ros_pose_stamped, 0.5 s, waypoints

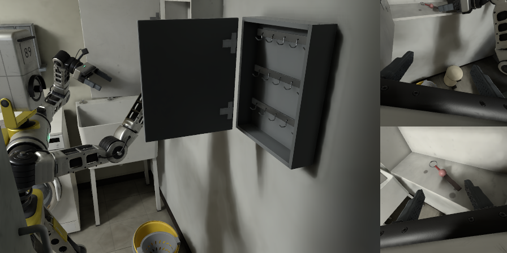R 664 81 1253, 69 55 -46, 62 -78 0, 77. L 351 235 1309, 77 -40 -50, -50 -87 -7, 110. Camera 244 -1148 1667, 32 86 -39, 94 -35 0
right_pose: {position: {x: 0.6645, y: 0.0810, z: 1.2531}, orientation: {x: -0.808, y: -0.282, z: -0.488, w: 0.172}}
right_gripper: {position: 0.0771}
left_pose: {position: {x: 0.3512, y: 0.2352, z: 1.3092}, orientation: {x: 0.831, y: -0.239, z: 0.491, w: 0.100}}
left_gripper: {position: 0.1100}

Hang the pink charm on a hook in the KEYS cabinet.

right_pose: {position: {x: 0.6969, y: 0.1058, z: 1.2278}, orientation: {x: -0.807, y: -0.277, z: -0.492, w: 0.171}}
left_pose: {position: {x: 0.3513, y: 0.2353, z: 1.3092}, orientation: {x: 0.831, y: -0.239, z: 0.492, w: 0.100}}
